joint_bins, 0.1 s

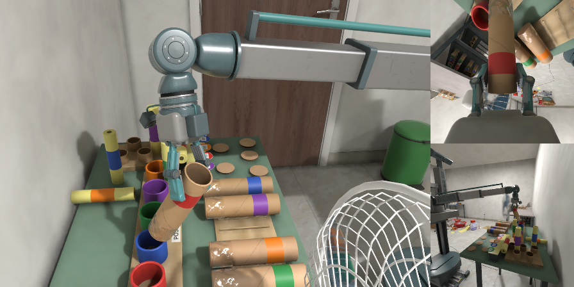R joints -10 98 227 228 22 -98 58, 921 245 226, -8 36 -93, -71 -67 -20, 51. Torso joints 579. Base. Camera 923 723 599, -8 -85 -51, -100 9 0

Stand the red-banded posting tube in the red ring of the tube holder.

129 127 135 135 138 124 139 127 128 128 128 128
